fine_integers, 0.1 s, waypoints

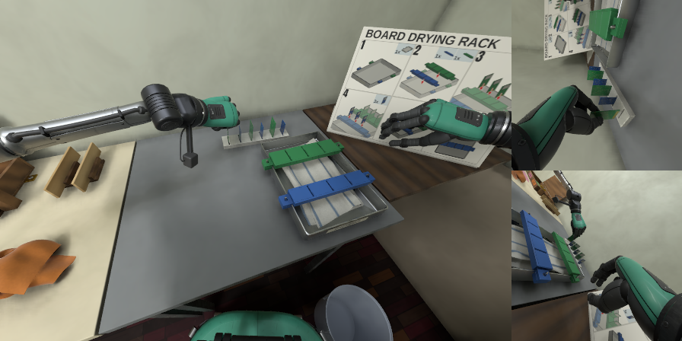R 552 -315 105, 48 39 -79, 29 78 56, 20, tips 15 29 124, 23 64 125, 6 64 125, -10 40 66, -21 39 59. L 651 103 67, 69 14 -71, -26 96 -6, 0, tips 14 -43 124, 17 -53 125, 6 -44 65, -10 -41 57, -22 -41 52. Base. Head 1 32. Camera 215 2 370, 65 2 -76, 2 -100 -1
55207,-31545,10545,5913,25790,7151,2002,1517,2906,12424,2329,6382,12543,627,6434,12522,-985,4002,6603,-2148,3919,5942,65078,10298,6666,-3379,23350,513,0,1442,-4271,12387,1692,-5269,12522,610,-4413,6459,-962,-4109,5728,-2157,-4103,5241,0,0,0,251,5654

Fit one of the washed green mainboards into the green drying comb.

55208,-31610,10521,5913,25787,7151,2018,1506,2932,12456,2331,6401,12548,625,6453,12530,-994,4020,6622,-2102,3888,5861,65157,9317,10608,-3281,23365,477,63,1809,-6706,11219,2075,-2869,11238,610,-4513,6259,-968,-4123,5692,-2157,-4203,5041,7,-25,-7,183,5633
